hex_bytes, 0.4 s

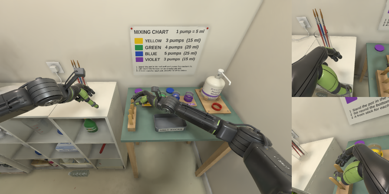R -67 470 467, -87 49 0, 1 1 100, 18, tips 15 30 124, 24 63 126, 6 63 125, -10 41 66, -22 39 60. L -244 383 393, 40 89 23, 51 0 -86, 80, tips 15 1 124, 24 -94 125, 6 -94 125, -10 -40 66, -21 -39 60. Base. Head 0 43. Camera 577, 0 68 73, 100 0 0

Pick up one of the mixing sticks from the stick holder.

800800800800800800F7E80086B80180179080280079F8018008008008008008008008008008008008002B6800800800800800800800800800800800800800800800800800800800800
